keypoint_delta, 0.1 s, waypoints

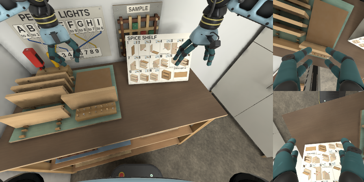R 235 287 389, 0 100 0, -100 0 0, 112, tips 19 -66 131, 19 66 131, -19 66 131, -19 -66 131. L -285 286 394, 1 100 0, 86 -1 51, 33, tips 19 25 131, 19 -25 131, -19 -25 131, -19 25 131. Base. Head 0 52. Camera 574, 0 79 61, 100 0 0

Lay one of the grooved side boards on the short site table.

R501500499499499501499500501 L470511500495501511499500489t500500500i500499500m500499500r500500500 B500500499
